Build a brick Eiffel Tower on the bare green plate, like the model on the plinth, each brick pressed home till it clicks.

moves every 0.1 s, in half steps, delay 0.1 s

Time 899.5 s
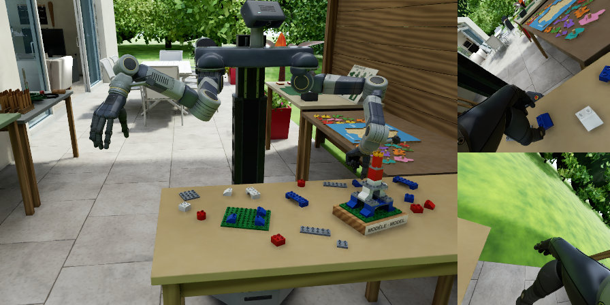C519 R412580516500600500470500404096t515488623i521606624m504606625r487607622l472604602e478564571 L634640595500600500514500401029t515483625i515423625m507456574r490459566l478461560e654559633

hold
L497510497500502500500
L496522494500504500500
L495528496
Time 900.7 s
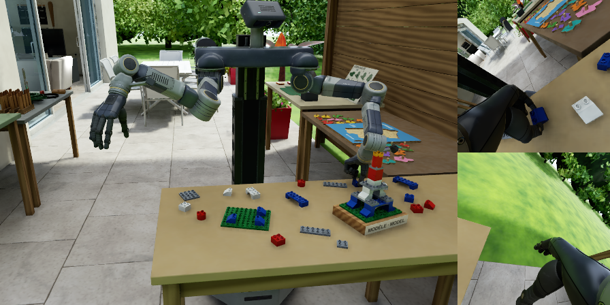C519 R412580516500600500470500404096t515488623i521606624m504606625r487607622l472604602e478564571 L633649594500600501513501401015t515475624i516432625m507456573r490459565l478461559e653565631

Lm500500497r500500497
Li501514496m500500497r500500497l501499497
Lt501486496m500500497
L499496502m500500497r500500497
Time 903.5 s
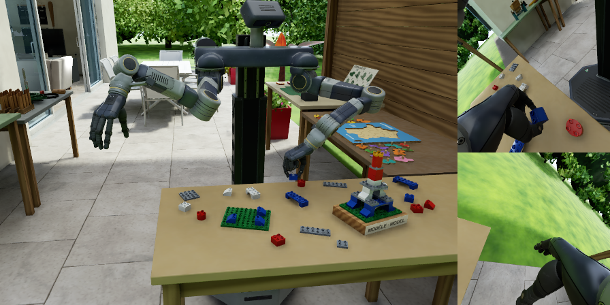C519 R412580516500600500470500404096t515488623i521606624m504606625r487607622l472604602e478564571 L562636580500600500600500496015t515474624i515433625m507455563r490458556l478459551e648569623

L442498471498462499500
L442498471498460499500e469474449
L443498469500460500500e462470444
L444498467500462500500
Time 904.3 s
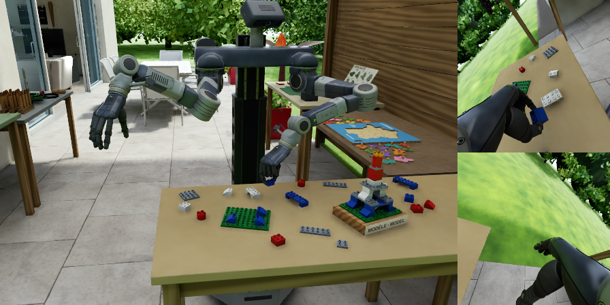C519 R412580516500600500470500404096t515488623i521606624m504606625r487607622l472604602e478564571 L535635564500600500584500555015t515474624i515433625m507455563r490458556l478459551e630563600

L449498459500460500500
L449498459498460499500e439520464
L449498457497462501500t500486496r500499499l500499499
L450496455499462502500
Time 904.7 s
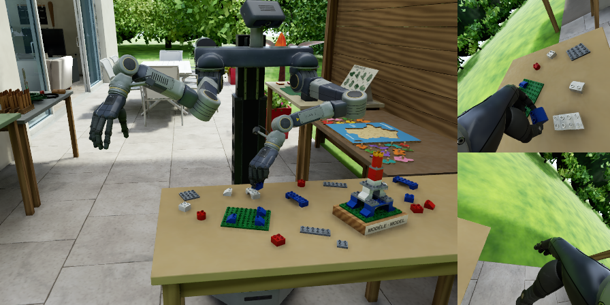C519 R412580516500600500470500404096t515488623i521606624m504606625r487607622l472604602e478564571 L524635555500600500565500576015t515474624i515433625m507455563r490458556l478459551e617568592

L453496454500460500500
L453498454498462499500
L453500452498462499500e417506477
L453502452500462500500e416500481
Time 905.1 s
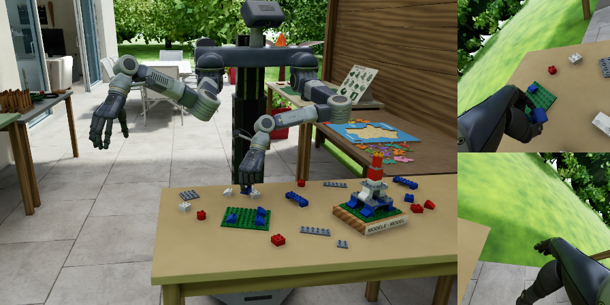C519 R412580516500600500470500404096t515488623i521606624m504606625r487607622l472604602e478564571 L514635545500600500543500590015t514474624i515433625m507455563r490457556l478458551e604571588

L455508452499464502500e415504487
L463518455497468501500e422508494
L478530471498480499500
L491536488498490499500
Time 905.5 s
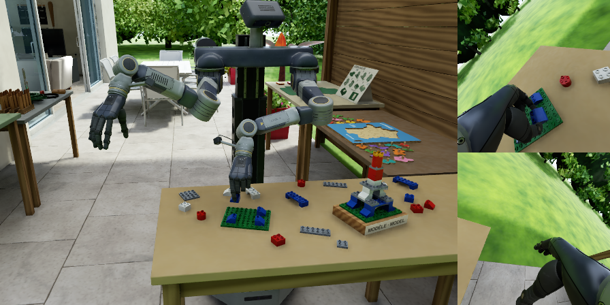C519 R412580516500600500470500404096t515488623i521606624m504606625r487607622l472604602e478564571 L505639535500600500518499598015t514474624i515433625m507455563r490457556l478458550e584573585

L499526497
L501512503
L501504503
hold
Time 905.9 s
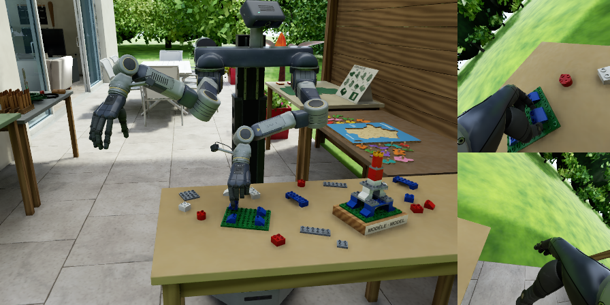C519 R412580516500600500470500404096t515488623i521606624m504606625r487607622l472604602e478564571 L504643534500600500516500599015t514474624i515433625m507455563r490457556l478458550e582575586

hold
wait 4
L505498504
hold
hold
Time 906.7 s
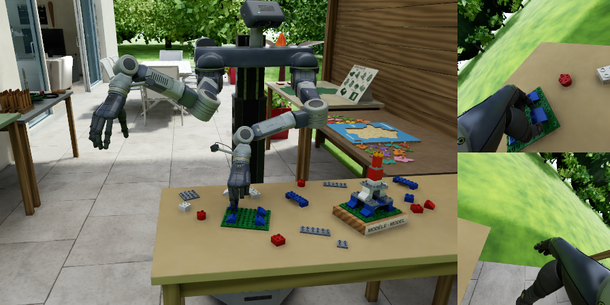C519 R412580516500600500470500404096t515488623i521606624m504606625r487607622l472604602e478564571 L505643534500600500516500599015t514474624i515433625m507455563r490457556l478458550e583575586

hold
L504506499
L507514498
L506514500
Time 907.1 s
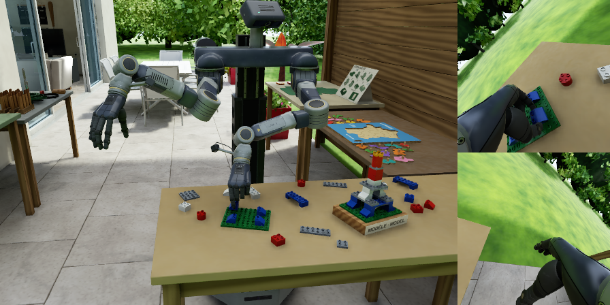C519 R412580516500600500470500404096t515488623i521606624m504606625r487607622l472604602e478564571 L505644534500600500516500599015t514474624i515433625m507455563r490457556l478458550e583576586

L504510501
L501506504
L498502506
L501504504t502487497
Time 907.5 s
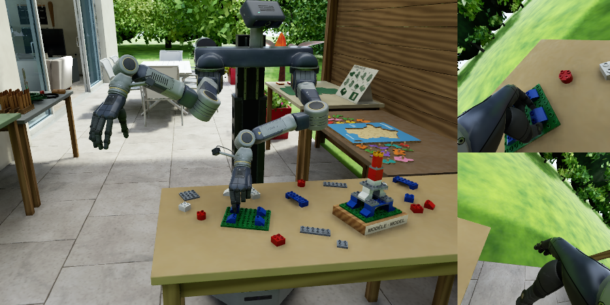C519 R412580516500600500470500404096t515488623i521606624m504606625r487607622l472604602e478564571 L505646534500600500516500599015t514474624i515433625m507455563r490457556l478458550e583577587

hold
L504504501
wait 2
L503504503t502482496i503518495r500500501l501500501
L502506505t504469489i506530488m500500501l501501501
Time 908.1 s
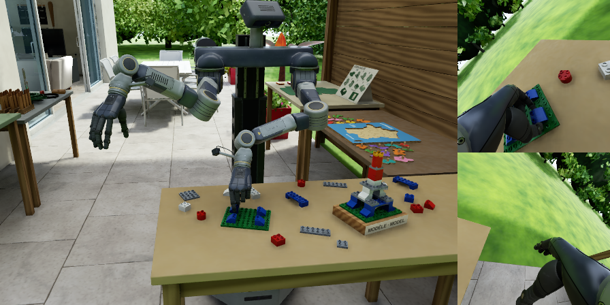C519 R412580516500600500470500404096t515488623i521606624m504606625r487607622l472604602e478564571 L505646534500600500517500599015t515474624i515433625m507455563r490457556l478458551e583577587

L502510505t505460482i507539481
L502514505t505460481i508539480
L502518505t505460481i508540479r500500499
L502520505m500500499l500499499
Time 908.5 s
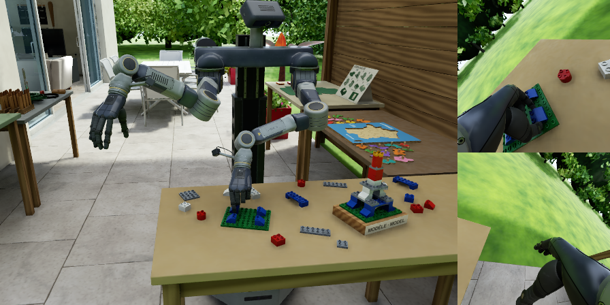C519 R412580516500600500470500404096t515488623i521606624m504606625r487607622l472604602e478564571 L505647534500600499517501599013t515472624i515433625m507455564r490457557l478459552e583578587

L502524505
L502526505
hold
Lt505463484i507538483
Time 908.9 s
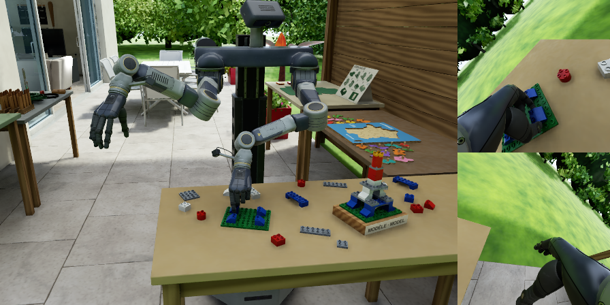C519 R412579517500600500471500404096t515488623i521606624m504606625r487607622l472604602e478564571 L505648534499600499516502599013t514472623i515432625m507455563r490457556l478458551e583578587

L503518503t505467487i506534486
L503510503t503475492i504526492e498498499
L503506503t501491498i502509498e498496499
L503504503t500501500i500499500e498498499
L503502503t500501500i500498500
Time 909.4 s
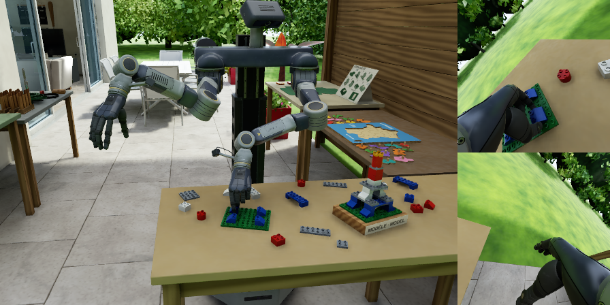C519 R412580516500600500470500404096t515488623i521606624m504606625r487607622l472604602e478564571 L505647534500600499516501599015t514473624i515432625m507455563r490457556l478458551e583577587

L504498501t500502500i500497500
L502494501t500503500i500497500
L502490501t500510500i500492500m500501505r500502504l500502503
Lt501508500i500494500m500502507r500501504
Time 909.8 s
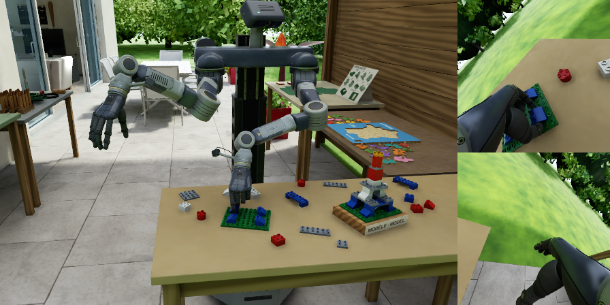C519 R412580516500600500470500404096t515488623i521606624m504606625r487607622l472604602e478564571 L505647534500600500516500599020t514476624i515428625m507455563r490457556l478458551e583577587

Li500497500m500502508r500502507l501502506
Lt501501500m499500506l501500504
Lm499499505r500500504l501500502
L502496501r500500502l500500502
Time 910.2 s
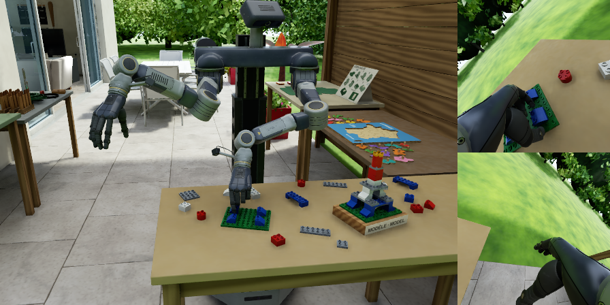C519 R412580516500600500470500404096t515488623i521606624m504606625r487607622l472604602e478564571 L505646534500600500516500599028t515483624i515423625m506457572r490460563l479460556e583577587

L502480501r500500502
L503458503r500500502
L516442510500506500500r500500502l500500501
L535438516500514500500e553470495
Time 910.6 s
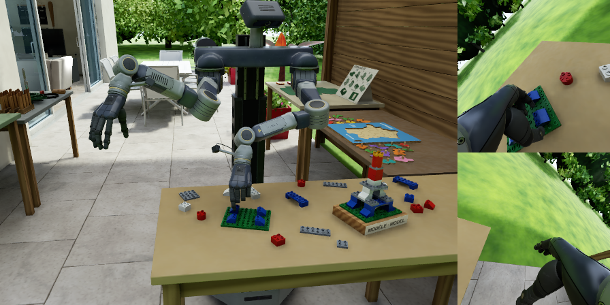C519 R412580516500600500470500404096t515488623i521606624m504606625r487607622l472604602e478564571 L506641534500600500517500599028t515483624i515423625m506456574r490459565l478460558e586574586

L559454525500524500500l501500501e583476504
L576472531500532500500e603484515
L583482536502534501500e608488525
L582484537502536501500l500501501e604488535
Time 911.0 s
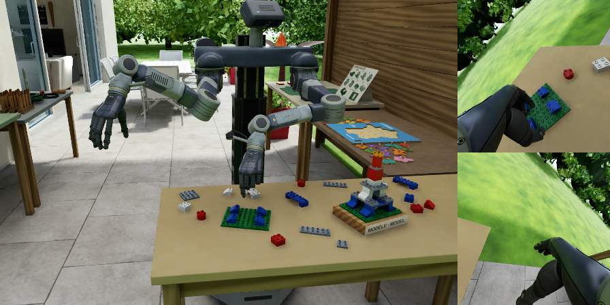C519 R412580516500600500471500404096t515488623i521606624m504606625r487607622l472604602e478564571 L519632539500600499536501593028t515483624i515423625m506456574r490459566l479460559e607569588

L582492537500536500500e597492543
L583500536500536500500e591492549
L583508536502534501500e585490553
L583510536502534501500e574486554
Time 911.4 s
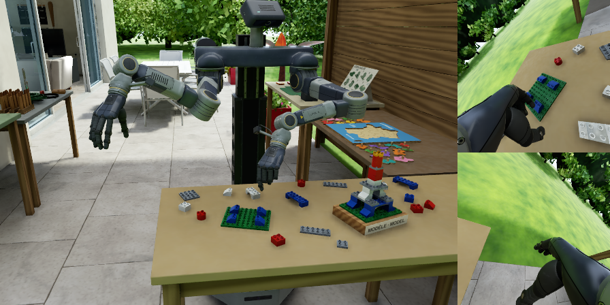C519 R412580516500600500470500404096t515488623i521606624m504606625r487607622l472604602e478564571 L537631547500600500559501580028t515483624i515423625m506456574r490460566l479461560e628567599

L583512536500536500500e569486558
L581512535500536500500
L575514533500532500500
L568518530501530498500
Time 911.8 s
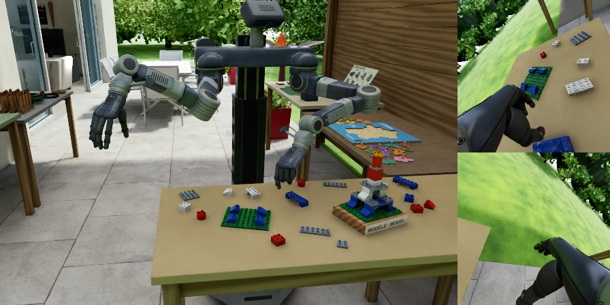C519 R412580516500600500470500404096t515488623i521606624m504606625r487607622l472604602e478563571 L553633553499600500576501565028t515483624i515423625m506456574r490460566l479461560e639565609

L548524521501522498500
L530528513500514500500
L512520508
L503510503
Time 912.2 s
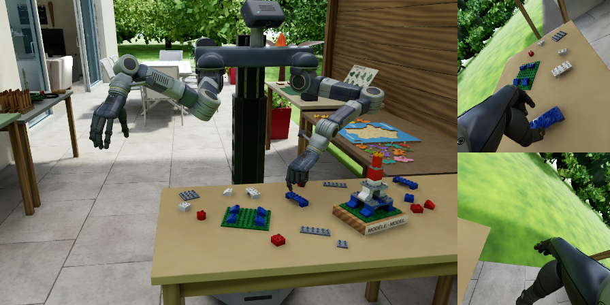C519 R412580516500600500470500404096t515488623i521606624m504606625r487607622l472604602e478564571 L564639558499600500586501551028t515483624i515423625m506456574r490460566l479461560e645570619

L499504502
L499502502
hold
hold
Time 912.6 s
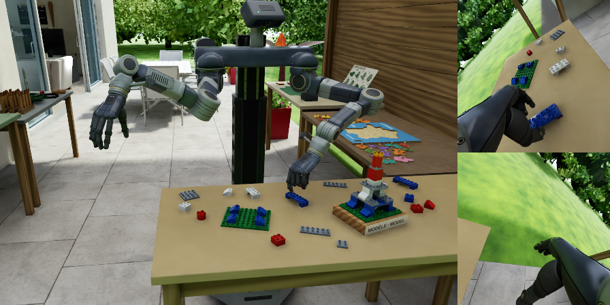C519 R412580516500600500470500404096t515488623i521606624m504606625r487607622l472604602e478564571 L564640558500600500586500551028t515483624i515423625m506456574r490460566l479461560e645570619

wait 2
Le496494492
L499500502
hold
L499500502
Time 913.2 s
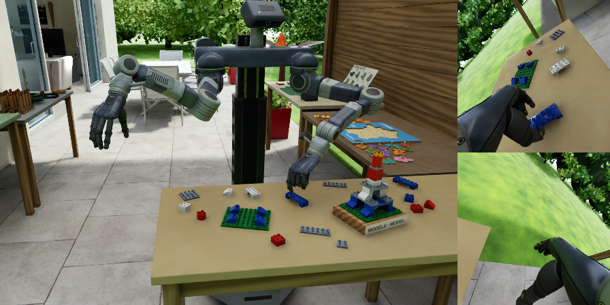C519 R412580516500600500470500404096t515488623i521606624m504606625r487607622l472604602e478564571 L564640558500600500586500551028t515483624i515423625m506456574r490460566l479461560e645569618

hold
hold
L498510499
L499522497500502500500
L499528497
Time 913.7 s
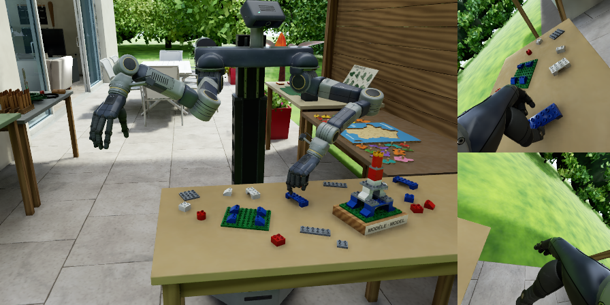C519 R412580516500600500470500404096t515488623i521606624m504606625r487607622l472604602e478564571 L564643557500600500586500551028t515483624i515423625m506456574r490460566l479461560e644571618

L500528500t500496500i500504500
L499522502t500489500i500512500
L501514503t500498500i500502500
L499508502t500494499i501506499m500500499r500500498l500499499
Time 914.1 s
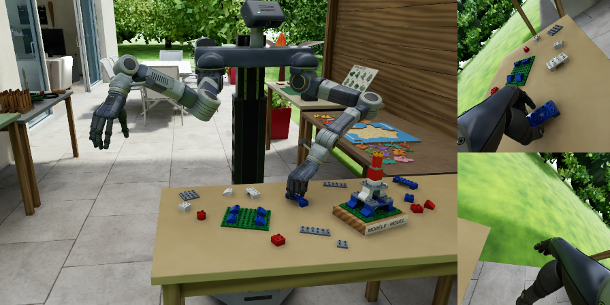C519 R412580516500600500470500404096t515488623i521606624m504606625r487607622l472604602e478564571 L564647557500600500586500550019t515477624i515430625m506456574r490460566l479461560e644574618

Lt500498500i500505500m500500501r500500499
L499500502i500504500l501500500
Lt500501500i500499500m500500501r500500501
Lt501495499i501504498m500500498r500500499l500500499
L501500503t501490498i502510498m500500497r500500497l500500497
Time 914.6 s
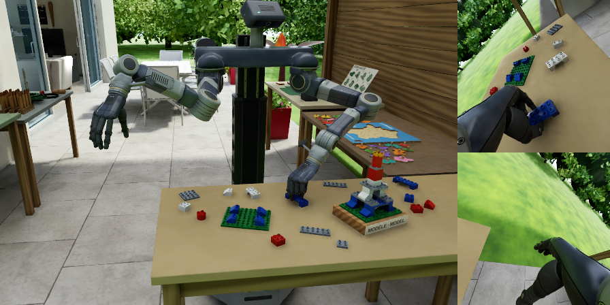C519 R412580516500600500470500404096t515488623i521606624m504606625r487607622l472604602e478564571 L564648557500600500586500550017t515476624i515431625m506457575r490460566l479461559e643575618

Lt501488497i501512497m500500497
Lt501487497i501512497m500500497r500500497l501499497
L499496502i501512497m500500497r500500497
L499478502m500500497l501499498
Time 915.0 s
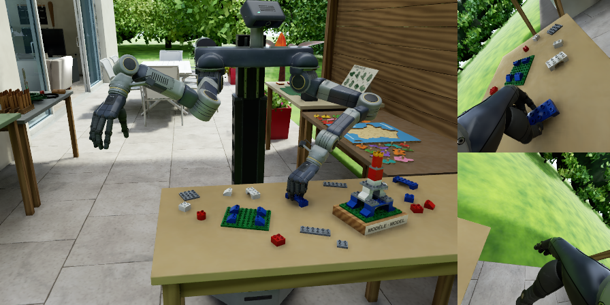C519 R412580516500600500470500404096t515488623i521606624m504606625r487607622l472604602e478564571 L564648557500600500586500550015t515474624i516433625m506456571r490460563l479461556e643575618

L497458501500498500500m500500497r500500497l500500498e505470493
L485444495500492500500m500500497l500500498
L469440485500484500500
L452452475500474500500m500500497r500499497l500499498
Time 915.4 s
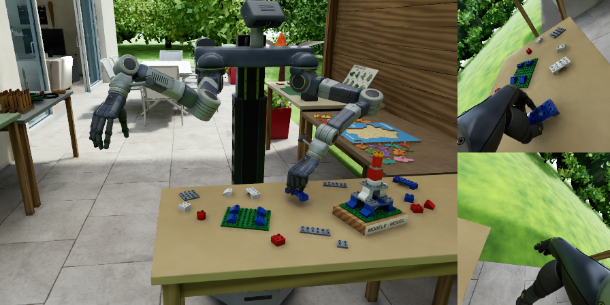C519 R412580516500600500470500404096t515488623i521606624m504606625r487607622l472604602e478564571 L562639556500600500584500554015t515474624i516433625m506456567r490460559l479460553e643567614

L439468470500468500500
L431476467500464500500
L432480465500462500500m500499498r499499499l500499499e442494441
L434482466498462499500e437496444
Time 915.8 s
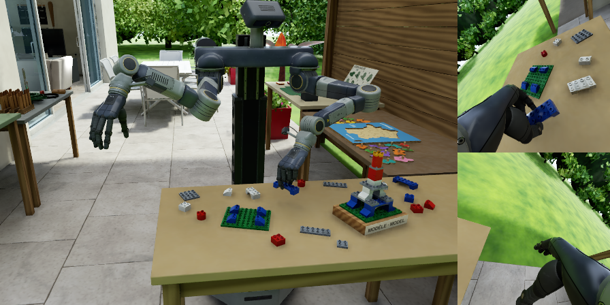C519 R412580516500600500470500404096t515488623i521606624m504606625r487607622l472604602e478564571 L548632549500600500569500573015t515474624i516433625m506456564r490459557l478459552e633564602

L434482466498464499500
L434486466499464502500r500498499
L434490466499464502500
L435498469500464500500e415508459
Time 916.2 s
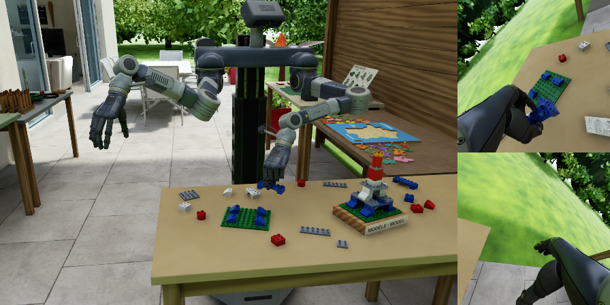C519 R412580516500600500470500404096t515488623i521606624m504606625r487607622l472604602e478564571 L533629541500600500547500588016t515474624i516433625m506455563r490457556l478458551e617565592

L435504469500464500500e409504464
L439512470498466499500e410512473
L448522473498472499500e417518482
L469532485500482500500e446518492
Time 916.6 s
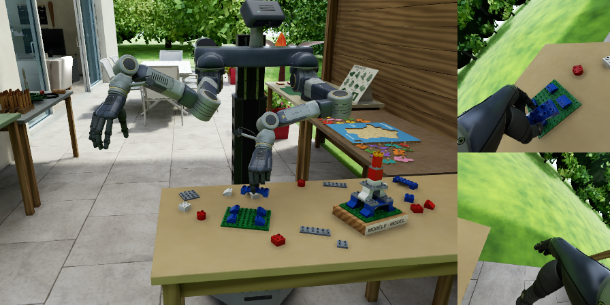C519 R412580516500600500470500404096t515488623i521606624m504606625r487607622l472604602e478564571 L521630535500600500525500597016t515474624i516433625m506455563r490457556l478458551e602566586

L489534496499492502500e475520500
L499524502e493514502
L504512501
hold
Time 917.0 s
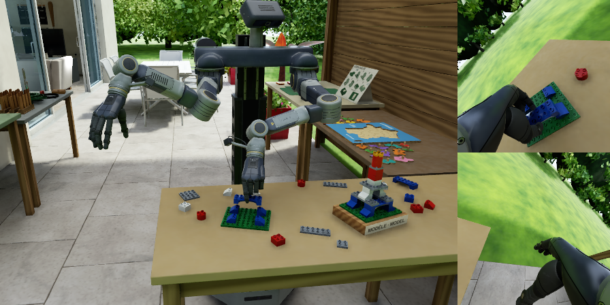C519 R412580516500600500470500404096t515488623i521606624m504606625r487607622l472604602e478564571 L516637532500600500517500599015t515474624i516433625m506455563r490457556l478458551e594570586

L501502503
hold
hold
hold
